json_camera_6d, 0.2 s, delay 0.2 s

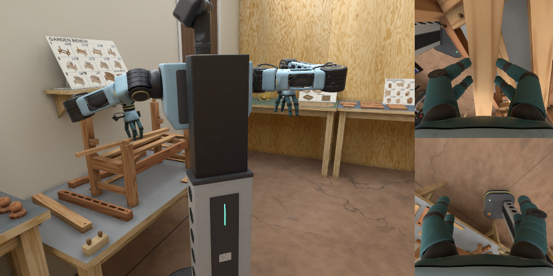R 394 -133 1310, 3 96 27, 28 25 -92, 112, tips 19 -66 131, 19 66 131, -19 66 131, -19 -66 131. L -366 -8 1337, 16 96 23, -61 -8 79, 38, tips 19 27 130, 19 -28 131, -19 -28 131, -19 27 131. Base. Camera 648, -3 -96 -27
{"right": {"position": [0.394, -0.133, 1.310], "rotation": [0.958, -0.103, 0.267, 0.285, 0.253, -0.925], "gripper": 0.112, "thumb": [0.019, -0.066, 0.131], "index": [0.019, 0.066, 0.131], "middle": [-0.019, 0.066, 0.131], "ring": [-0.019, -0.066, 0.131]}, "left": {"position": [-0.366, -0.008, 1.337], "rotation": [-0.776, 0.268, -0.571, -0.609, -0.084, 0.789], "gripper": 0.038, "thumb": [0.019, 0.027, 0.130], "index": [0.019, -0.028, 0.131], "middle": [-0.019, -0.028, 0.131], "ring": [-0.019, 0.027, 0.131]}, "base": [0.000, 0.000, 0.000]}

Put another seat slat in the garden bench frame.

{"right": {"position": [0.394, -0.132, 1.311], "rotation": [0.958, -0.102, 0.267, 0.285, 0.253, -0.925], "gripper": 0.112, "thumb": [0.019, -0.066, 0.131], "index": [0.019, 0.066, 0.131], "middle": [-0.019, 0.066, 0.131], "ring": [-0.019, -0.066, 0.131]}, "left": {"position": [-0.296, -0.021, 1.457], "rotation": [-0.536, 0.255, -0.805, -0.842, -0.097, 0.530], "gripper": 0.023, "thumb": [0.019, 0.003, 0.121], "index": [0.019, 0.011, 0.112], "middle": [-0.019, 0.011, 0.113], "ring": [-0.019, -0.010, 0.113]}, "base": [0.000, 0.000, 0.000]}
